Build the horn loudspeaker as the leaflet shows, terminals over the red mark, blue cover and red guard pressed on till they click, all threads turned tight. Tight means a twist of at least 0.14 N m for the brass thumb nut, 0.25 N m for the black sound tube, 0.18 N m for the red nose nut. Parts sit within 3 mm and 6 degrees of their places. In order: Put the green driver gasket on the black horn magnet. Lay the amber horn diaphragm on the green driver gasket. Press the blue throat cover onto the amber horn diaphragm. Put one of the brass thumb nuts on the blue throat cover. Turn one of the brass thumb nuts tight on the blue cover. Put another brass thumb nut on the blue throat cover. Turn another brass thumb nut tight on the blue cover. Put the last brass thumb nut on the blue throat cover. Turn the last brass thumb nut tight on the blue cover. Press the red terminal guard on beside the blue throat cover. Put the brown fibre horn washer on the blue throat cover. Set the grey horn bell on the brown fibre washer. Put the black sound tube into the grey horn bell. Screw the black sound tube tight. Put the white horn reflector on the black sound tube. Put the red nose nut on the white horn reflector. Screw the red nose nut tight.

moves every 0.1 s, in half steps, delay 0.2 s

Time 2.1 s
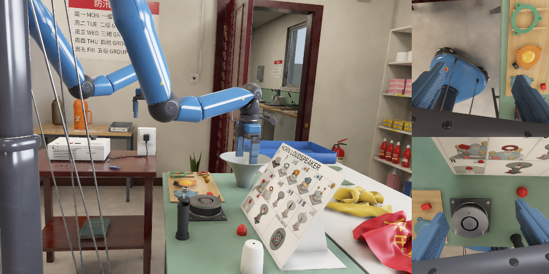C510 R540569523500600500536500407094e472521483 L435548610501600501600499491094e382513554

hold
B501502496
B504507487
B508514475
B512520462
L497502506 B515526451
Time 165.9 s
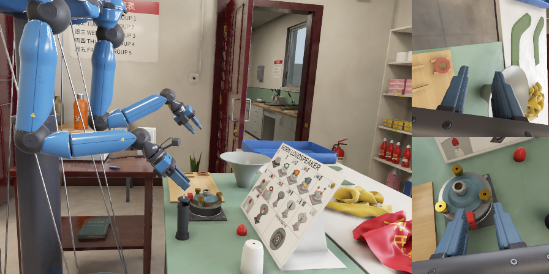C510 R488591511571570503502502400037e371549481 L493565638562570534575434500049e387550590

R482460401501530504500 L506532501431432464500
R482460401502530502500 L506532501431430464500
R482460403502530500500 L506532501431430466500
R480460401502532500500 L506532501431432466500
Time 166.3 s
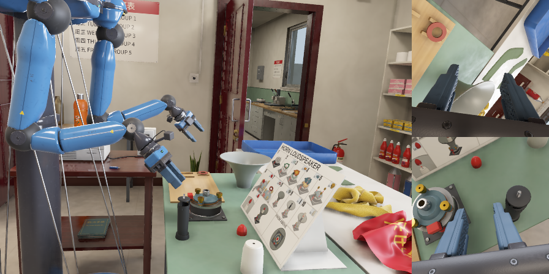C510 R485583492569572491482504402037e366548483 L495571638564570532544433560060e386550589

R480460401500532500500 L506532501431430466500
R482460401500530500500 L504532501431430468500
R482460401500530500500 L504532501430432470500
R482458401500532498500 L506532501430432470500
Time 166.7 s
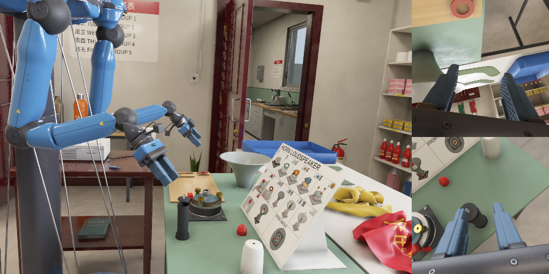C510 R479573468564573475458506409037e364548490 L496579638565570528481479596060e386550589

R480458401499532496500 L508532502430430470500
R480458401499530496500 L506532501430430472500
R482458403499530496500 L506532501428430472500
R482460405499530496500 L506532501428430472500
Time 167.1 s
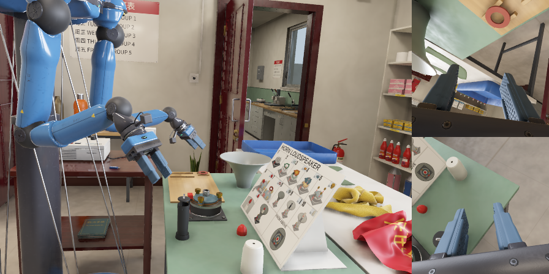C510 R475566449559572464441508420037e368548493 L498586638566570526441528576060e387550589

R485468420499526496500 L506532501430432474500
R489474439498518498500 L506532501428430474500
R494486466498510500500 L506532501427430476500
R498494489 L504532501427432478500
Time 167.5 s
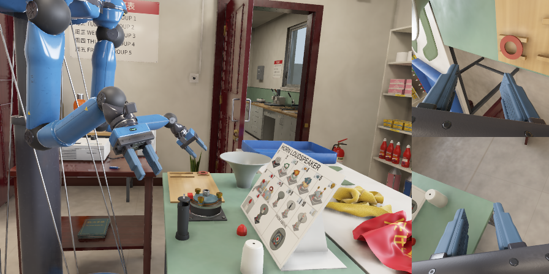C510 R471557429552570451425511434037e378550492 L499594639568570522428569501060e388550589

L504532503427430478500
L506532503427430478500
L506530501429430478500
L506532501428430480500
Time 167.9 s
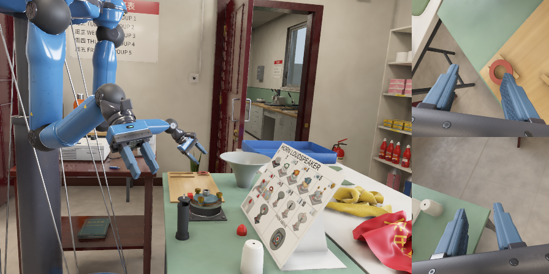C510 R470556426551570450423510436037e379550492 L500600639568571519452563438060e390550590

L506532501426432482500
L504528501432438483500
L502516500459460490500
L500506500486486497500
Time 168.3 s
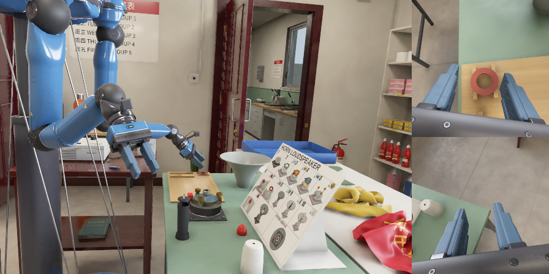C510 R470556426551570449423510436037e379550492 L502608639569571516503519402060e393550591

L500500500498498500500
hold
hold
hold
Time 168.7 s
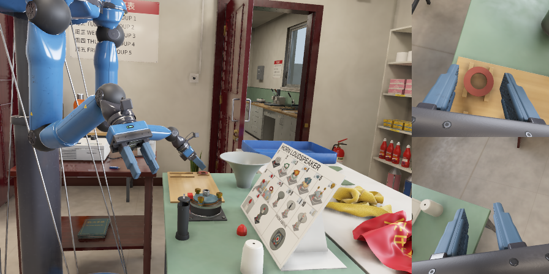C510 R470556426551570449423510436037e379550492 L502610639569571515521500402060e394551592

hold
R498500500
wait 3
L506516499
L514530501500502498500
